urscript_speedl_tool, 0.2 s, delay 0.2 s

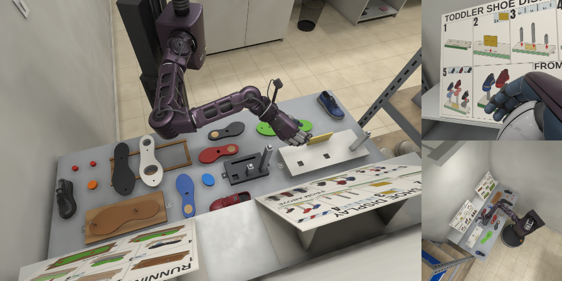R 262 568 392, 80 59 15, 25 -10 -96, 36, tips 13 15 105, 18 64 105, 3 64 105, -10 64 102, -23 65 92. Base. Camera 1640, -4 84 54, 100 4 0

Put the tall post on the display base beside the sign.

speedl(in_tool([-0.170, -0.013, -0.120, 0.08, -0.10, 0.05]), a=5)
rq_move(141)
set_thumb([0.000, 0.000, 0.000])
set_index([0.000, 0.000, 0.000])
set_middle([0.000, 0.000, 0.000])
set_ring([0.000, 0.000, 0.000])
set_little([0.000, 0.000, 0.000])
set_base([0.000, 0.000, 0.00])
